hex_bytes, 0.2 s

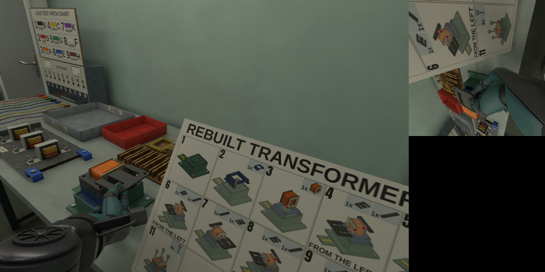R -149 286 325, -24 -12 96, 17 97 16, 0, tips 17 40 122, 23 57 122, 8 52 123, -7 29 64, -17 31 57. Base. Camera 402, 3 42 91, 100 -8 0

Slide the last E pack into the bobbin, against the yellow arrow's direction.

8028017FB815809813FFF7F180580180A80D809800800800800800800800800800800800800
